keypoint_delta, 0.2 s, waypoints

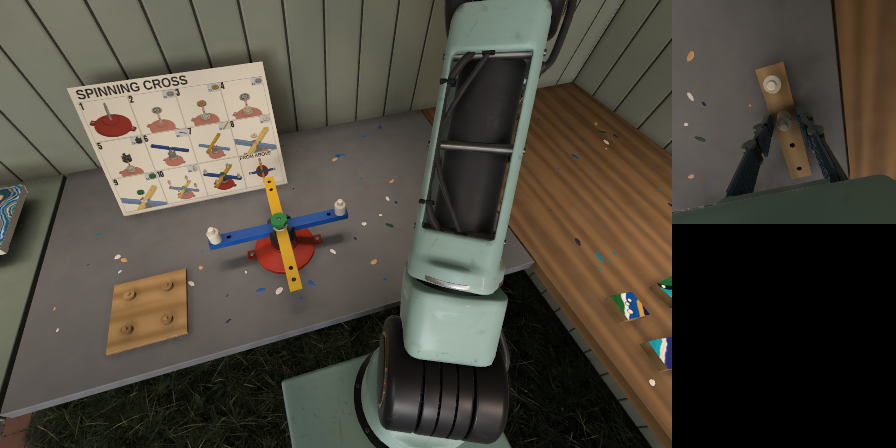R 303 607 530, 0 100 -1, 96 0 28, 40. Base. Camera 647, 0 81 59, 100 0 0

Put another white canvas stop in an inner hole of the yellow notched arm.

R500500500526500508474499493
